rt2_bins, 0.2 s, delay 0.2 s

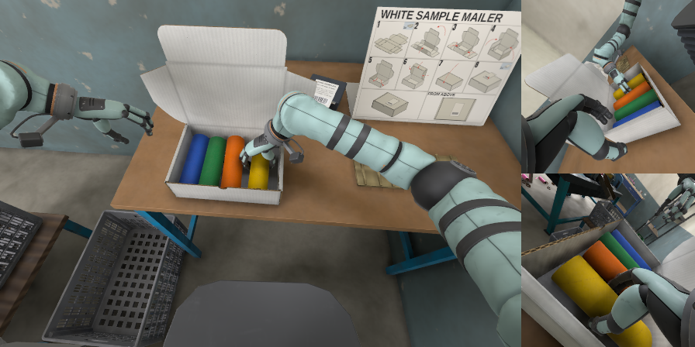R 479 18 833, 0 -10 -99, 6 99 -10, 46, tips 13 10 104, 18 68 105, 3 68 105. L 468 293 961, 8 -19 -98, -34 92 -21, 44, tips 13 -11 104, 18 -68 105, 3 -68 105. Base. Head 2 50. Camera 144 4 1335, 52 2 -85, 3 -100 0

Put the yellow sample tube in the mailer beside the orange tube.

0 128 128 128 128 128 128 155 128 128 128 128 128 128 128 128 128 128 128 128 128 128 128 116 128 128 128 128 128 128 128 128 128 128 128 128 128 128
